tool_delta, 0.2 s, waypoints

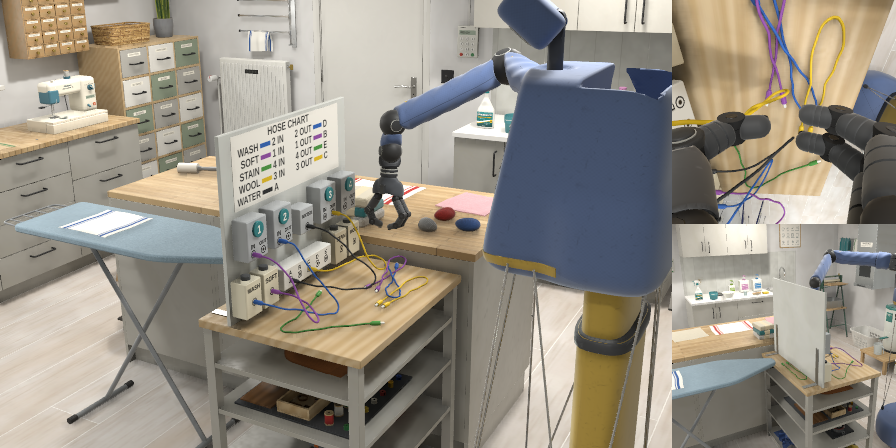R 149 923 2698, -7 99 -12, 86 0 -51, 26, tips 0 -25 159, 15 24 160, -15 23 160. Base. Camera 1134, -1 32 95, 100 2 0

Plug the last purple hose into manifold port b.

R496502504499501499502t500498500i500502500m500503500 B500500500
